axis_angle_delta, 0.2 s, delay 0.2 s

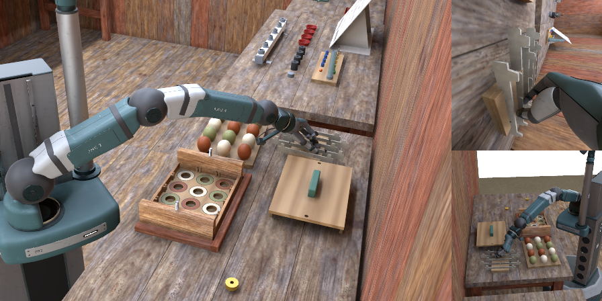R 206 827 33, 61 46 -64, -60 80 0, 4, tips 15 33 124, 16 61 125, 6 43 74. Base. Camera 1141 -184 858, -69 49 -54, 55 83 6

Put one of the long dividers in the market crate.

position: 0.0 0.0 -0.1; rotation: -0.30 0.50 0.81 0.2; gripper: 0.0; thumb: 0.0 0.6 0.0; index: 0.0 -0.4 0.0; middle: 0.0 0.0 0.0
base: 0.0 0.0 0.0
